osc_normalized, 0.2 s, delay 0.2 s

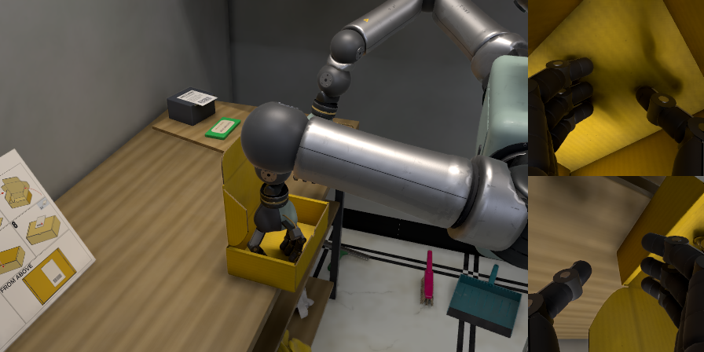R 503 -195 118, 22 22 -95, -48 87 9, 45, tips 0 -32 145, 23 31 147, 0 31 147, -23 31 147. L 502 16 20, -1 -1 -100, 71 71 -2, 39, tips 0 28 144, 23 -28 146, 0 -29 146, -23 -29 146. Base. Camera 201 864 799, 30 -79 -54, -94 -35 -2

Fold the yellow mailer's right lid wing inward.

[0.001, -0.073, 0.016, 0.177, -0.150, 0.337, 0.30, 0.000, 0.000, 0.000, 0.000, 0.000, 0.000, 0.000, 0.000, 0.000, 0.000, 0.000, 0.000, 0.001, -0.003, -0.001, 0.003, -0.001, 0.000, 0.31, 0.000, 0.000, 0.000, 0.000, 0.000, 0.000, 0.000, 0.000, 0.000, 0.000, 0.000, 0.000, 0.000, 0.000, 0.000]
